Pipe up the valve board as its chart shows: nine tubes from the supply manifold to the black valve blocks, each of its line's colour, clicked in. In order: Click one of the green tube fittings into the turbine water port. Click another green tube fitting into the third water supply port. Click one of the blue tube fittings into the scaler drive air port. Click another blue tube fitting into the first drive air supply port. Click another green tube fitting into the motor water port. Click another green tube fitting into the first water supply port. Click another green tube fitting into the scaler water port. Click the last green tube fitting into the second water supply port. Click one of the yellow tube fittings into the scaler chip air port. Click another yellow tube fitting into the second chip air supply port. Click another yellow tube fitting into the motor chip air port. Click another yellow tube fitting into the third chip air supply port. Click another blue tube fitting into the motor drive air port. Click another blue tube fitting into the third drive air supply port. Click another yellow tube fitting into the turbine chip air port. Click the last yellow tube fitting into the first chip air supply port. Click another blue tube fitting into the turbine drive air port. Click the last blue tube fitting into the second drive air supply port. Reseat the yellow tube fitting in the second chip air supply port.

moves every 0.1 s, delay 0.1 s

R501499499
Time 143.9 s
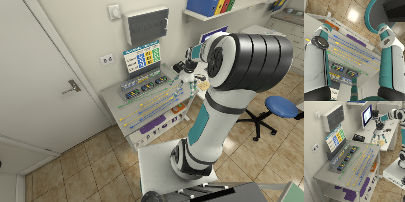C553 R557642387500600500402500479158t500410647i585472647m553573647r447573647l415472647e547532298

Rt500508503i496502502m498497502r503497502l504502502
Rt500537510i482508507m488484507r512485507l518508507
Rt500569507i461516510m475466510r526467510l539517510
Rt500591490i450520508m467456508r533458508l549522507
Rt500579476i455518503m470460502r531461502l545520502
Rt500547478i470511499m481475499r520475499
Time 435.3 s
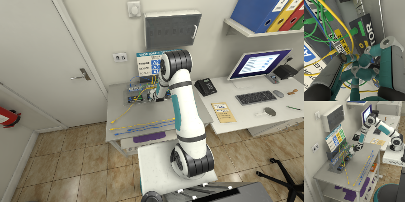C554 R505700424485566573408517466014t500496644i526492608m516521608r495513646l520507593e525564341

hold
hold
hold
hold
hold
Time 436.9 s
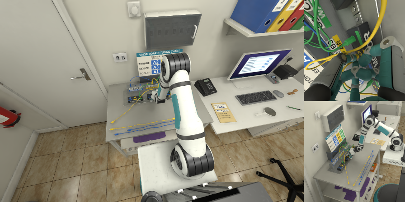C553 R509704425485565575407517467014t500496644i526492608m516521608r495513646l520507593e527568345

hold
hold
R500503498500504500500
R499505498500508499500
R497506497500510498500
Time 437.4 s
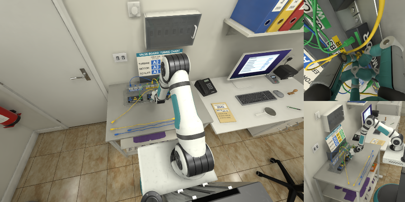C553 R509705425488564576406517471014t500496644i526492608m516521608r494513646l520507593e524569345

R498507497500509497500
R500507498499501497500
R502507499499492498500
R503507499499487498500t500500499
R503507499499486499500t500503497
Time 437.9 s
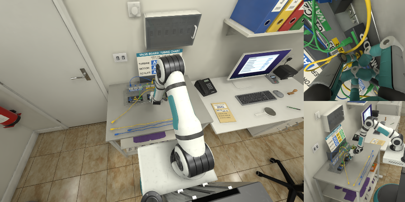C553 R508706426492564577407522472014t500495645i526492608m516521608r493512646l520507593e524571346

R503506500499486499500t500506494
R504505500499488499500t500511492
R502504499499497499500t500516489
R499504499500508499500t500521485
R498505498500513499500
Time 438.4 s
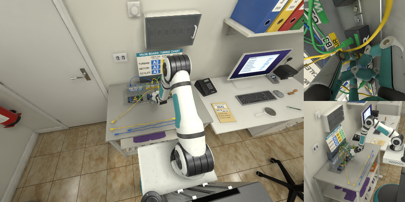C553 R508708425480564574413524456016t500491645i526492608m516521608r490508645l520507593e528571347

R498505498499513500500
R499505498498508500500
Rt500507497
Rt500511494
Rt500516490
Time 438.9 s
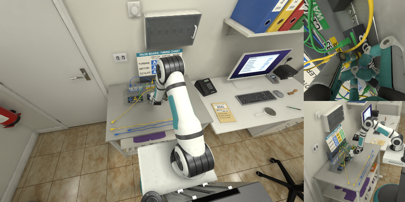C553 R508708425493564577407524471015t500493645i526492608m516521608r491509645l520507593e522572346

Rt500521485
R502501499t500522484
R502500499499500502500t500523483
R502498499499500503500
R502497499499500503500
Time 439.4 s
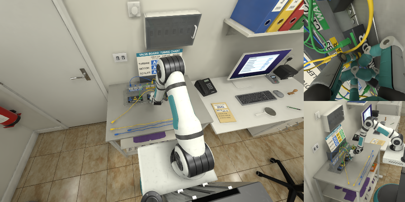C553 R508708425493564576407523471015t500494645i526492608m516521608r492511646l520507593e522571346

R501496499
R501497499500500501500
hold
hold
Rt500483503r495507500
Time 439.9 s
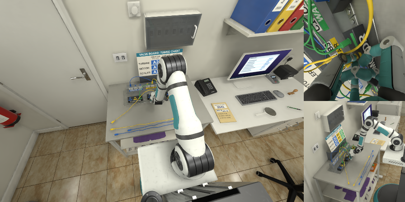C554 R509708425491565576406520471014t500496645i526492608m516521608r493513646l520507593e524570345

Rt500485502
Rt500484503r495507500
Rt500486502r495506501
Rt500497500r499500501
Rt500502499r500498501
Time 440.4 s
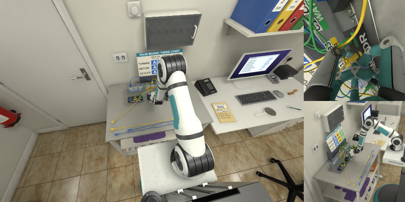C553 R508707425491565576406520471033t500477648i526492608m516521608r487520646l520507593e524570345

R501499499t500506498r501497500
hold
Rt500503499
Rr500499500
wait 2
R502495491499500501500
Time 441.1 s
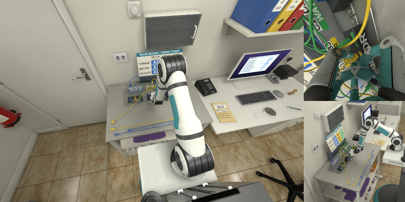C553 R508707425491565576406520471027t500483646i526492608m516521608r488517646l520507593e523570345

R502490482497501501500
R498485475493501502500
R492484470489502503500
R485485467485503505500
R477487467483503506500
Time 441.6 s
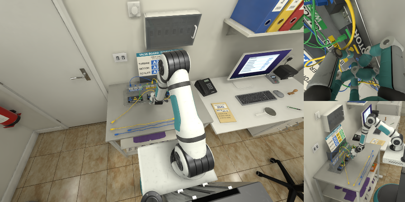C553 R507702414490572569405515471027t500483646i526492608m516521608r488517646l520507593e523561338

R472490471483503506500
R470493476483503506500
R481496487489502504500
R494498496496501502500
hold
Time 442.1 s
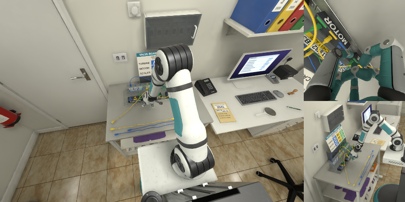C553 R494698400486587547403498475027t500483646i526492608m516521608r488517646l520507593e521552329

hold
R494498495497501501500
R488498492493502503500
R485498492492502504500
R485498492491503504500
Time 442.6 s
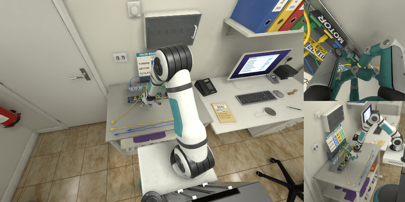C553 R491698398485589543403494477027t500483646i526492608m516521608r488517646l520507593e520552328

R479498489488504505500
R473498487485505506500
R471498487484506506500
R472498488484507506500
R473499489484507506500
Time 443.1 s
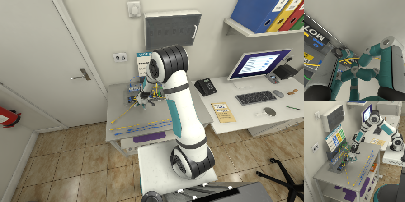C553 R476698391479596519402480491027t500483646i526492608m516521608r488517646l520507593e515554328

R474500489484507506500
R474500489484507506500
R474499489484507506500
R475500489484507506500
R475501489483507506500
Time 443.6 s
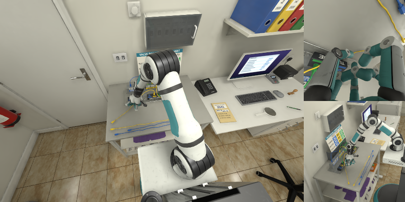C553 R461698384470595493405471512027t500483646i526492608m516521608r488517646l520507593e511560332

R474501489483507505500
R473501489483506505500
R472503487483506505500
R471504487483506505500
R470506486483505505500
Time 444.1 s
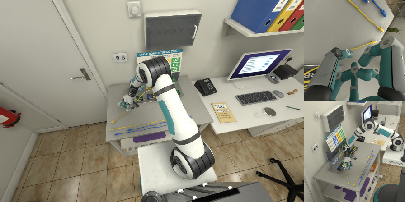C553 R445699377460586468410471534027t500483646i526492608m516521608r488517646l520507593e505572338

R470508485483504505500
R473511484485503504500
R477513485488501503500
R484513488493500502500
R490511491497500501500
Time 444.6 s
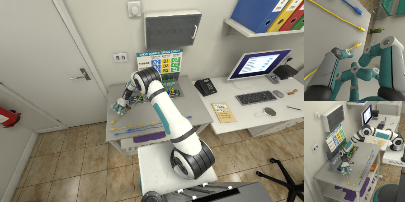C553 R430705368454572448414478545027t500483646i526492608m516521608r488517646l520507593e498587342

R496506494
hold
R502499500500500500500
hold
hold
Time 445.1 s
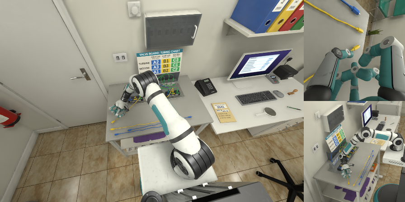C553 R428708366454571447414478546027t500483646i526492608m516521608r488517646l520507593e497589342

R495506492500499500500
R489512485500498500500
R487514483500498500500
R488513485500498501500
R491511487
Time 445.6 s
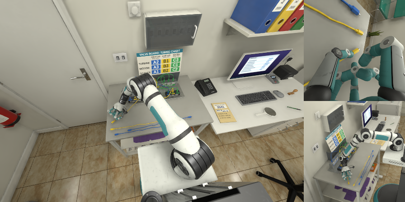C553 R423713361455571445412478543027t500483646i526492608m516521608r488517646l520507593e492593340

R493508490
R496505493
R498503495
hold
hold
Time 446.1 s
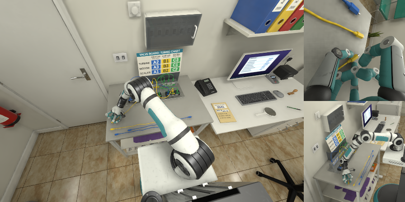C553 R420717357455571445412478543027t500483646i526492608m516521608r488517646l520507593e490595339

hold
hold
Rt500510499r505493500
Rt500513498r508489496
Rr508489495
Rt500509497r510486491
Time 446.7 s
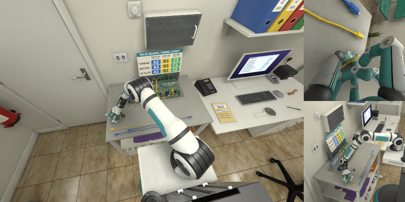C553 R420717357455571445412478543017t500492646i526492608m516521608r493512646l520507593e490595339

Rt500515492r509485489
Rt500521486r507484489
Rt500521485r506483489
hold
Rt500517487
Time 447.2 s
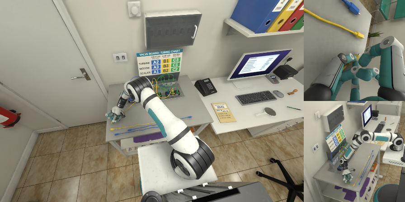C553 R420717357455571445412478543014t500496645i526492608m516521608r494514646l520507593e490595339

hold
hold
R502490499501500500500
R504479500503499500500
R509471502505498500500
R516467504507497500500
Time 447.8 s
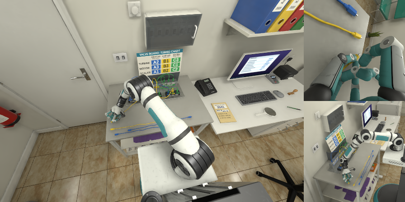C553 R421711357456572447412476541014t500496644i526492608m516521608r494514646l520507593e492587338

R526464506510496499500
R534464509512495498500
R539467511513495497500
R542471512514495497500
R545474513515494496500
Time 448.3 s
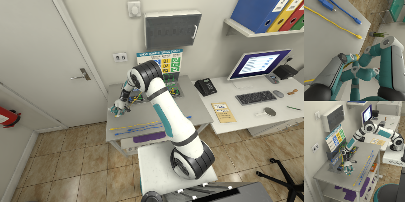C553 R435695362460582458409471530014t500496644i526492608m516521608r494514646l520507593e501568333

R546477513516493495500
R546479514516493495500
R545481515516493494500
R545483516517493494500
R544485516517494494500
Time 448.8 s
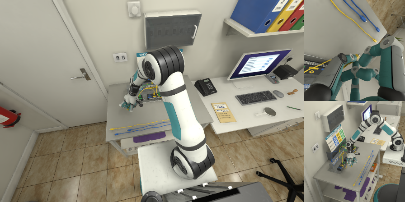C553 R462682372472594484404473508014t500496644i526492608m516521608r494514646l520507593e516547321

R543486516517494494500
R543486517517493493500
R542486518516494493500
R541486520516494493500
R541486523517494493500
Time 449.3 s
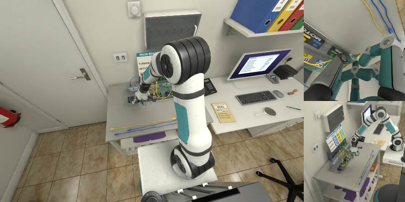C553 R483676382481598509402482491014t500496644i526492608m516521608r494514646l520507593e525540313

R539486525517494494500
R537486529517494495500
R534486533518495495500
R530487538518494495500
R525488542517493495500
